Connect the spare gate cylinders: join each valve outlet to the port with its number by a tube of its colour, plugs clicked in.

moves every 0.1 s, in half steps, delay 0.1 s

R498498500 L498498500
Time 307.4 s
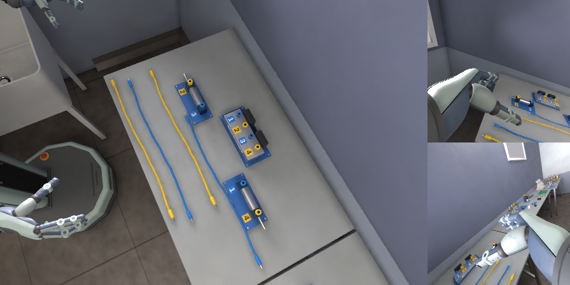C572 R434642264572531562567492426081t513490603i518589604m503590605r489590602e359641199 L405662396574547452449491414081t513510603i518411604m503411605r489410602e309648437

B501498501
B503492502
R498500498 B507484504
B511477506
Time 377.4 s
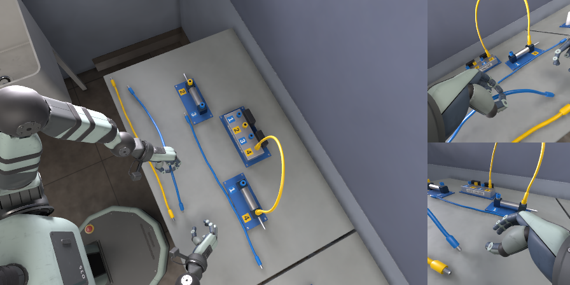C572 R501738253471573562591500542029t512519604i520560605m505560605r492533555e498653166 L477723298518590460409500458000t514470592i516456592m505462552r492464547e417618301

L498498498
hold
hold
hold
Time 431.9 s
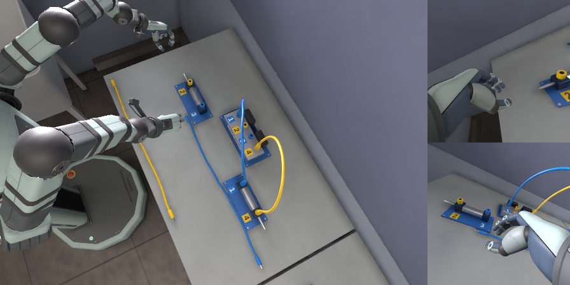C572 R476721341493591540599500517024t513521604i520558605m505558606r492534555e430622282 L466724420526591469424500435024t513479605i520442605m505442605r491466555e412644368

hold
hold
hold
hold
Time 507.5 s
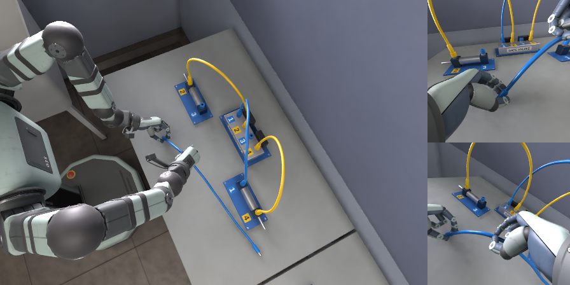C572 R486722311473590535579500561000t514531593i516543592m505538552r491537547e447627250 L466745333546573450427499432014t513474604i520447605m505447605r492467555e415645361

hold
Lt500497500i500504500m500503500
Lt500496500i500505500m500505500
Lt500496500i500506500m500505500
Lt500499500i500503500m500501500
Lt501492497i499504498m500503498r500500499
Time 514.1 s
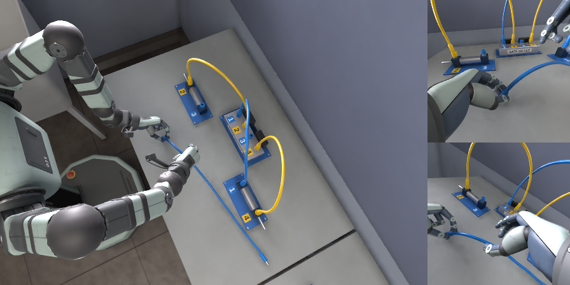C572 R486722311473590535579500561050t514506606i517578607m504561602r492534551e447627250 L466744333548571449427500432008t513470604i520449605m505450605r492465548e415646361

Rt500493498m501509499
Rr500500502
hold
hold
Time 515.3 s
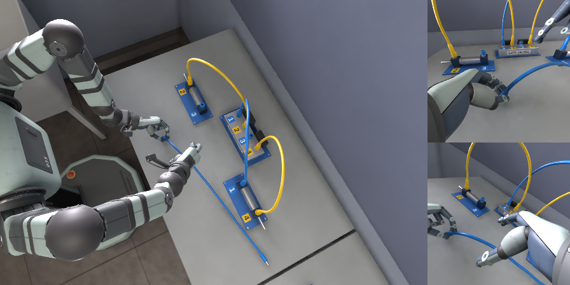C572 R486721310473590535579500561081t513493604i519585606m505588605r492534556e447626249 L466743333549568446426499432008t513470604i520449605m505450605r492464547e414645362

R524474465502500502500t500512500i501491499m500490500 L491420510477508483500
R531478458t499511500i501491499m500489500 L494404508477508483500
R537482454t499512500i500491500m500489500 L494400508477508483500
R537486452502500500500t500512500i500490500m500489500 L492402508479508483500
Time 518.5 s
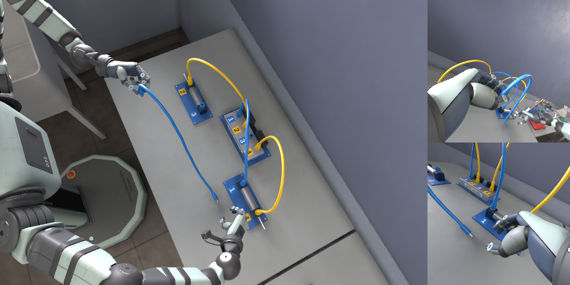C572 R524735262469586541580500560029t513518604i520560605m505561605r492534556e460659222 L457674345550504413413500450008t513470604i520449605m505450605r492464547e371628397

R478512531498504500500
R458528560498508498500
R454534565498508498500
R459532558498506498500
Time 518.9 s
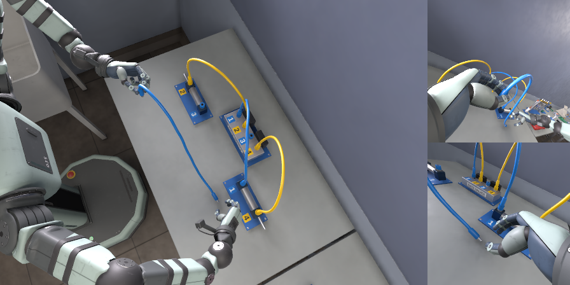C572 R519739270471587541582500557029t513518604i520560605m505561605r492534556e460656225 L457674344550504413413500450008t513470604i520449605m505450605r492464547e371628397

R467530544
R474526533
R485516517
hold
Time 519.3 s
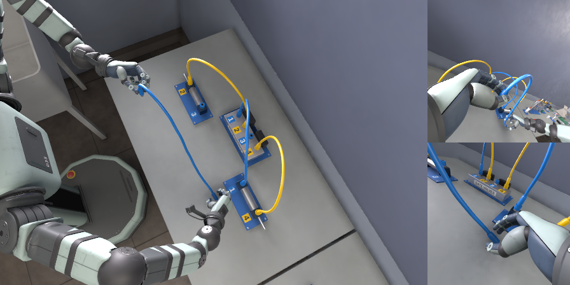C572 R513745279473587541583500556029t513518604i520560605m505561605r492534556e461654230 L457674345550503413413500450008t513470604i520449605m505450605r492464547e371628397

hold
hold
R498498500
hold
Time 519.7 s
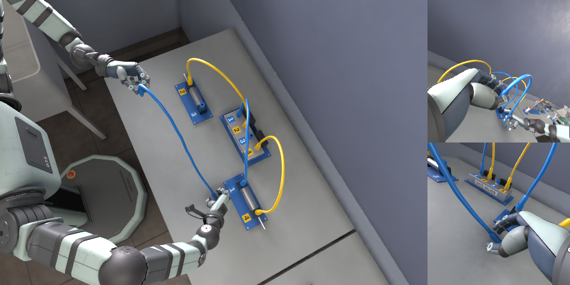C572 R513745279473587541583500556029t513518604i520560605m505561605r492534556e462655231 L457674345550503413413500450008t513470604i520449605m505450605r492464547e371628397

hold
hold
hold
hold
hold
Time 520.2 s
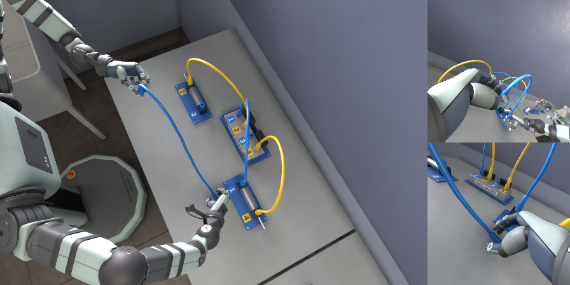C572 R513745279473587541583500556029t513518604i520560605m505561605r492534556e462655231 L457674345550503413413500450008t513470604i520449605m505450605r492464547e371628397

R498498500502498502500t500502501i500496500m500497501
R498498500504498504500t500504501i500494500m500496501
R498498500504498502500t500504500m500495500
Rt500506500i500496500m500495500
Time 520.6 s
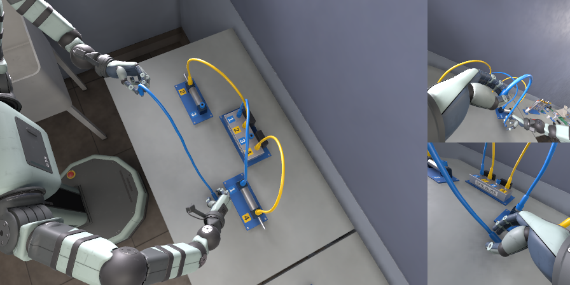C572 R513745279471586542582501557025t513520605i520557606m505559606r492534556e462656230 L457674345550503413413500450008t513470604i520449605m505450605r492464547e371628397

Rt500505499i500498499m500497499
Rt500501500i500499500
Rt499500500m500499500
Rt500504499i500498499m500497499r500500499
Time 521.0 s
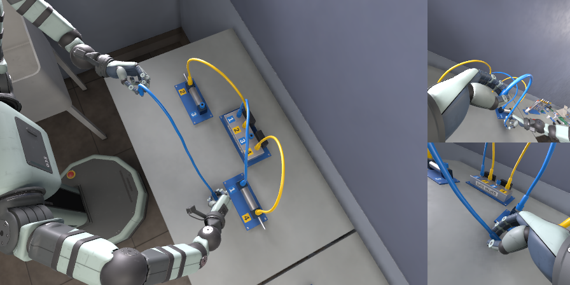C572 R513745279470586542582500557016t513525604i520553605m505554605r492534556e462656230 L457674345550503413413500450008t513470604i520449605m505450605r492464547e371628397

Rt500501500i500499500m500499500r501500500
Ri500501500r500500501
Ri500501501r500500501
Ri500501500
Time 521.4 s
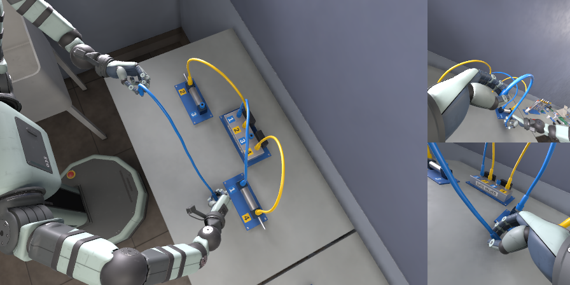C572 R513745279470586542582500557014t513526604i520552605m505553605r492534555e462656230 L457674345550503413413500450008t513470604i520449605m505450605r492464547e371628397

hold
Rt500498500i500502500m500502500
hold
R498496500t500498500m500502500
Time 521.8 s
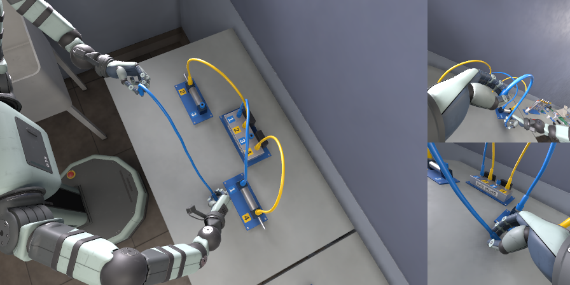C572 R513745279470586542582500557015t513525604i520554605m505553605r492534556e462656230 L457674345550503413413500450008t513470604i520449605m505450605r492464547e371628397

hold
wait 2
Rt500501500i500499500r500500499
Rt500506499i500497499m500498499
Rt500501500i500498500m500499500
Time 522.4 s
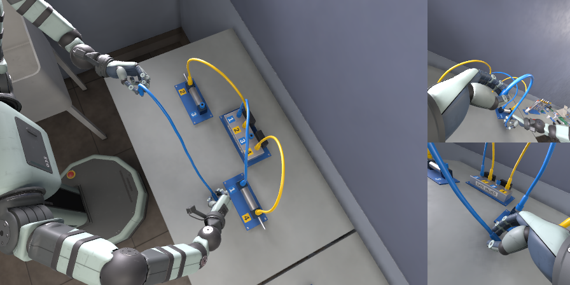C572 R513745279470586542582500557019t513524604i520555605m505555605r492534556e462656230 L457674345550503413413500450008t513470604i520449605m505450605r492464547e371628397

Rt500502500i500499500
Rt500504499i500498500m500498500r500500499
Rt500499500i499500500m500501500r500500501
Ri500501500m500499500r500500501
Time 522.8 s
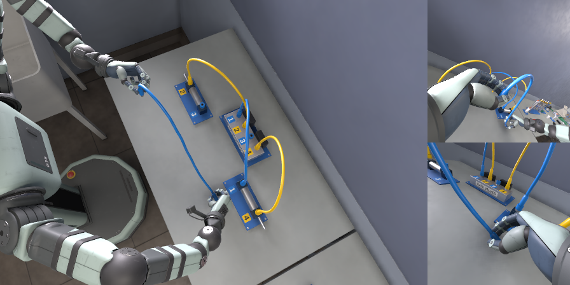C572 R513745279470586542582500557014t513527604i520553605m505554605r492534555e462656230 L457674345550503413413500450008t513470604i520449605m505450605r492464547e371628397

Rt500497501i500501500
hold
hold
hold
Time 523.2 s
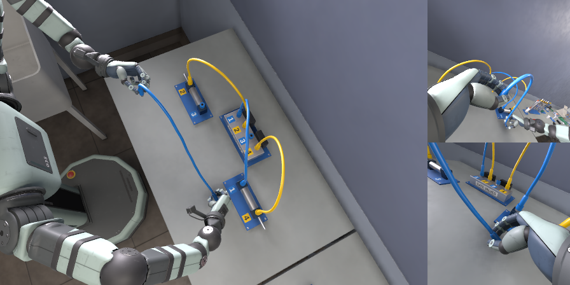C572 R513745279470586542582500557015t513525605i520553605m505553605r492534556e462656230 L457674345550503413413500450008t513470604i520449605m505450605r492464547e371628397

hold
hold
hold
hold
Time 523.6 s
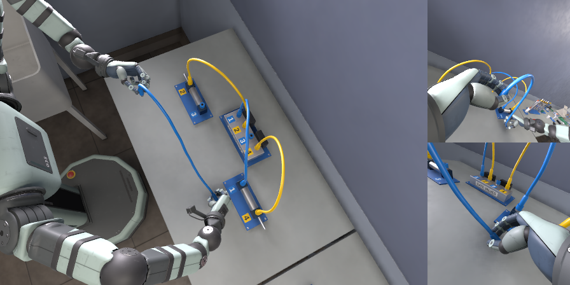C572 R513745279470586542582500557015t513525605i520553605m505553605r492534556e462656230 L457674345550503413413500450008t513470604i520449605m505450605r492464547e371628397

Rt500505500i500497500m500497500
Rt500506500i500496500m500496500
Rt500506500i500495500m500496500
Rt500501499i500495500m500501500
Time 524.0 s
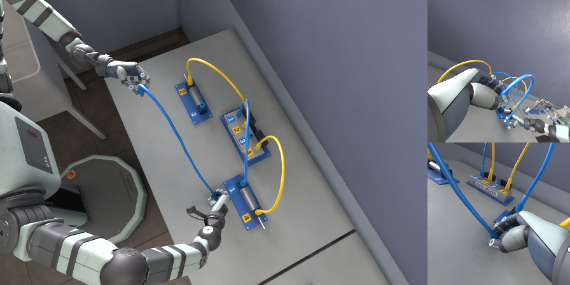C572 R513745279470586542582500557011t513528605i520551605m505551605r492534556e462656230 L457674345550503413413500450008t513470604i520449605m505450605r492464547e371628397

Rt500506498i500499499m500498499
Rt501514495i499496498m500495497r500500498
Rt502521493i498493497m499491496
Rt502520492i498491497m499490496r500500497
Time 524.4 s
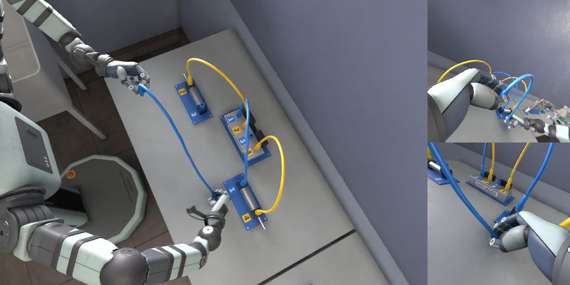C572 R513745279470586542582500557008t512529604i520550605m506551605r492534556e462656230 L457674345550503413413500450008t513470604i520449605m505450605r492464547e371628397

Rt502518493m499490496
Rm500491496r500500498
Rt502517493r500500498
Rr500500498
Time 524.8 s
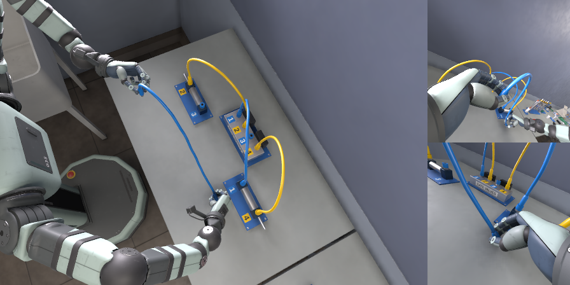C572 R513745279470586542582500557005t513532604i520549605m505550605r492534553e462656230 L457674345550503413413500450008t513470604i520449605m505450605r492464547e371628397

Rt501512496i499494498m499493498r500500498
Rr500500498
Rr500500498
Rt501513495m500493497r500501498
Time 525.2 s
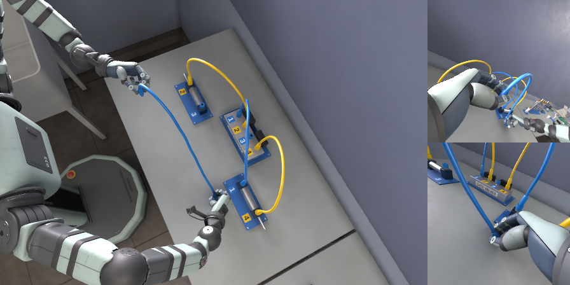C572 R513745279470586542582500557005t513532604i520549605m505550605r492534550e462656230 L457674345550503413413500450008t513470604i520449605m505450605r492464547e371628397

hold
Rt501511496i499495498m500494497
Rt500503498i500499499m500499498r500499503
Rt500494500i500504500m500504500r500498505
Rt499491500i500506500m500505500r500499507
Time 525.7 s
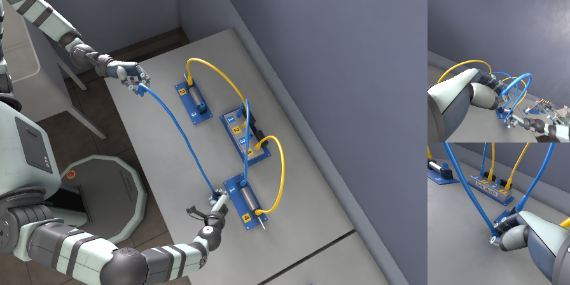C572 R513745279470586542582500557006t513532604i520550605m505551605r492535549e462656230 L457674345550503413413500450008t513470604i520449605m505450605r492464547e371628397

Rt499491501i500506501m500505501
Lt501482493i499510496m499509497
Rt500498500i500501500m500501500
hold
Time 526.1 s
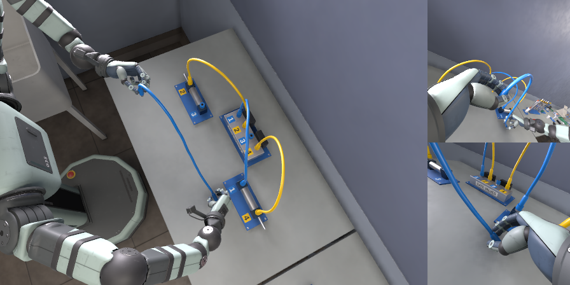C572 R513745279470586542582500557021t512523604i520556606m505556605r492533555e462656230 L457674345550503413413500450008t513470604i520449605m505450605r492464547e371628397

R498498498506500504500 Lt502481492i497509497m500510495
R500496496515500511500
R500496492517500511500
hold
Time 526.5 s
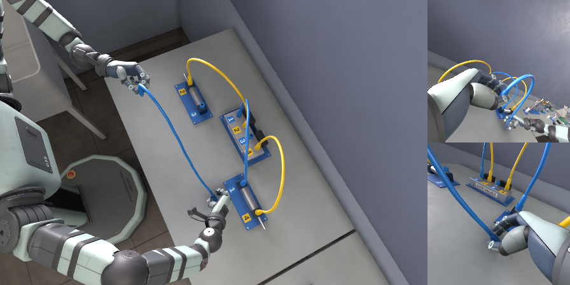C572 R513745279467582547582500557021t512523604i520556605m505556605r492534556e462659228 L457674345550503413413500450008t513470604i520449605m505450605r492464547e371628397

R498498500502500502500
hold
hold
hold
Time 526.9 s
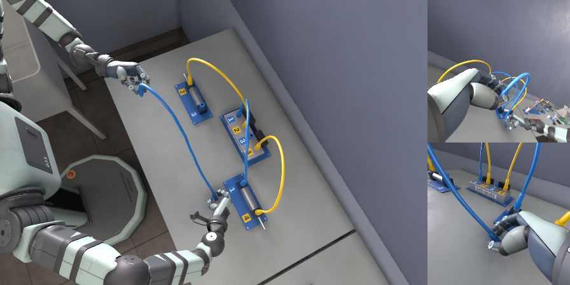C572 R513744278465579550582500557021t512523604i520556605m505556605r492534556e462661226 L457674345550503413413500450008t513470604i519449605m505450605r492464547e371628397

hold
hold
Rt500501500i500499500m500499500
hold
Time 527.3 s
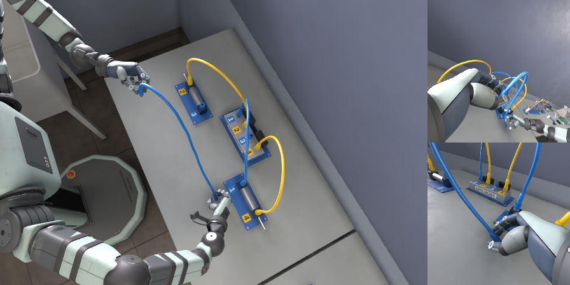C572 R513745278465579550582500557021t512523604i520556605m505556605r492534556e462661226 L457674345550503413413500450008t514470604i519449605m505450605r492464547e371628397

Rt501506499i500497499m500497499r500500499
Rt500502500i500498500m500498500r500501500
Rt500502500i500499500m500499500
Rt500498501i500501501
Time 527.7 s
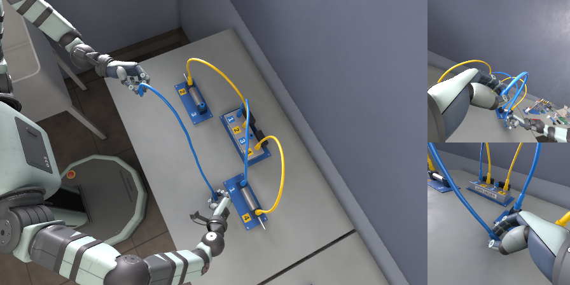C572 R513745278465579550582500557015t513526604i520554605m505554605r492534555e462661226 L457674345550503413413500450008t514470604i519449605m505450605r492464547e371628397

Rt500501500i500499500m500499500
Rt501505499i500497499m500497499r500500499
Rt500501500i500499500m500500501r500499500
Rt500499500m500501500
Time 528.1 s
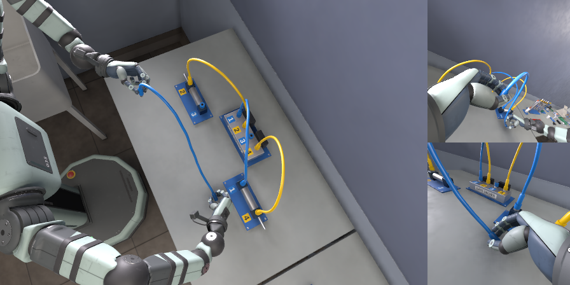C572 R513745278465579550582500557014t513526604i520553605m505553605r492534555e462661226 L457674345550503413413500450008t514470604i519449605m505450605r492464547e371628397

hold
hold
hold
Rt500502501i500496500m500497501
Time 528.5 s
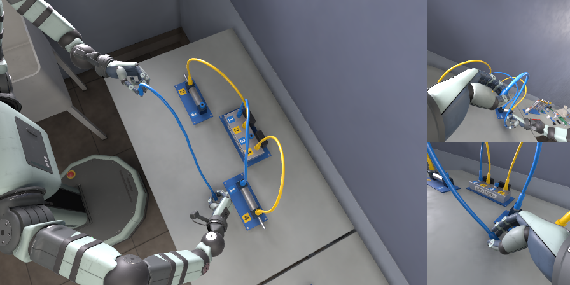C572 R513745278465579550582500557015t513526604i520553605m505554605r492533556e462661226 L457674345550503413413500450008t514470604i519449605m505450605r492464547e371628397

Rt500504501i500495500m500496501
Rt500504500i500494500m500495500
Rt500502500i500497500m500494500
Rt500504499m500498499
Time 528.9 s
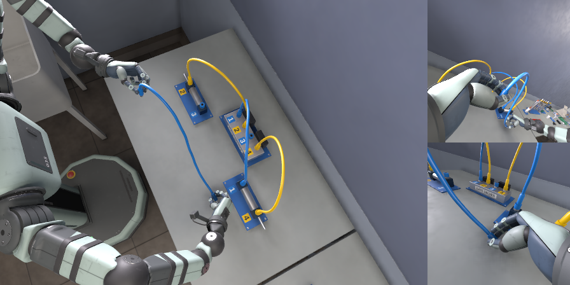C572 R513745278465579550582500557010t513527605i520550606m505550606r492533556e462661226 L457674345550503413413500450008t514470604i519449605m505450605r492464547e371628397

Rt501512497i499495498m500496498r500500499
Rt502519493i498492497m500493496r500500497
Rt502523491i498489496m499491495
hold
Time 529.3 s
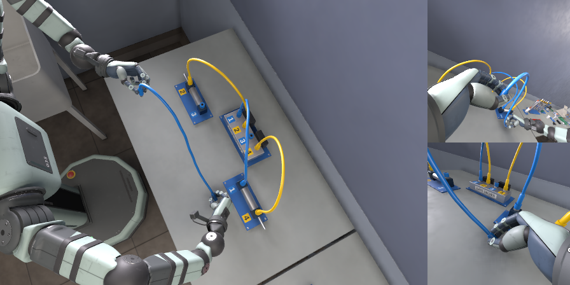C572 R513745278465579550582500557008t513529605i520549606m506549606r492534554e462661226 L457674345550503413413500450008t514470604i519449605m505450605r492464547e371628397

Ri498488495m499490495r500500498
Rr500500498
Ri497489496r500500498
hold
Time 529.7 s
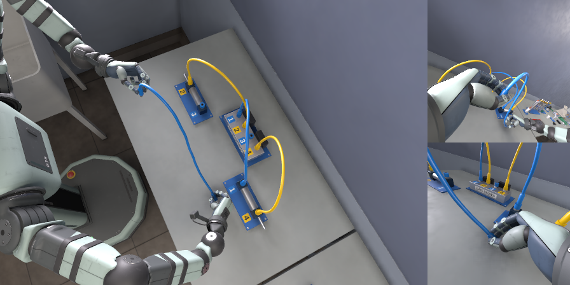C572 R513745278465579550582500557007t513529605i521548606m505549605r492534551e462661226 L457674345550503413413500450008t514470604i519449605m505450605r492464547e371628397

Rr500500498
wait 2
Rr500501498
Rt502519493i499490496m500492496r500501499
Rt501509497i500497498m500498498r500500502
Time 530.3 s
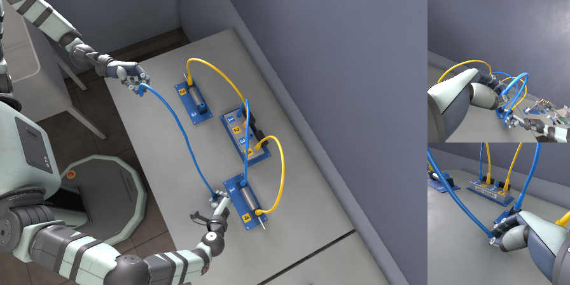C572 R513745278465579550582500557007t513529605i520549606m505549605r492534549e462661226 L457674345550503413413500450008t514470604i519449605m505450605r492464547e371628397

Rt500497499i500504499m500505499r500500506
Rt500493500i500507500m500507500r500500506
Rt500493500i500507500r500500505
hold
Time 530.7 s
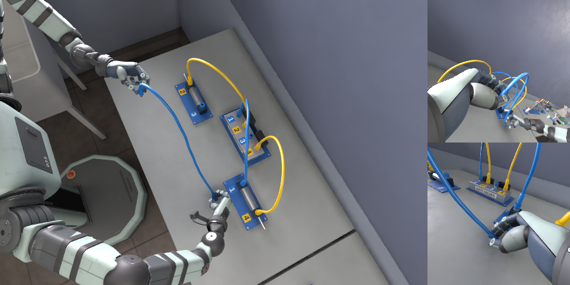C572 R513745278465579550582500557013t513527604i520552605m505553604r492534553e462661226 L457674345550503413413500450008t514470604i519449605m505450605r492464547e371628397

Rt500498500i500501500
hold
R498498502498500498500
R496500502494500494500
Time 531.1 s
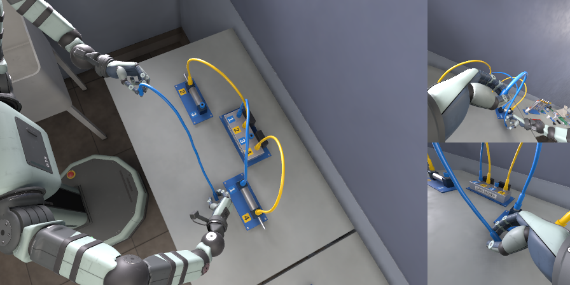C572 R513745278465579550582500557021t512522604i520556605m506556605r492534556e462661226 L457674345550503413413500450008t514470604i519449605m505450605r492464547e371628397

R496500502492500494500
hold
hold
hold
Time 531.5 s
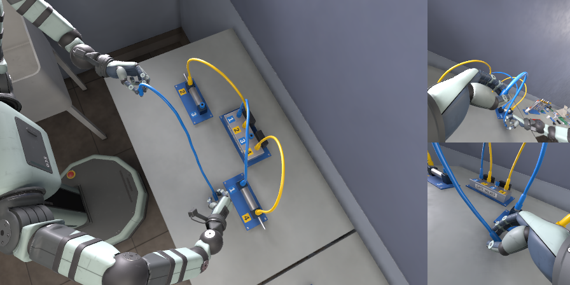C572 R513745279467582547582500557021t512522604i520556605m506556605r492534556e462659228 L457674345550503413413500450008t514470604i519449605m505450605r492464547e371628397

hold
Rt500502500i500498500m500498500
Rm500499500
Rt501507499i499496499m500497499r500500499
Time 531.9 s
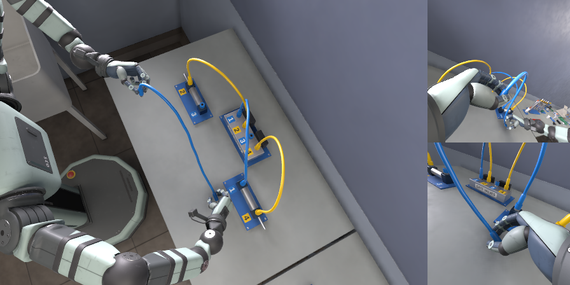C572 R513745279467582547582500557021t512523604i520556605m506556605r492534556e462659228 L457674345550503413413500450008t514470604i519449605m505450605r492464547e371628397

Rt500502500i500498500m500498500r499500500
Rt500503499i499498499r500500499
Rt500499500i500501500r500500501
hold
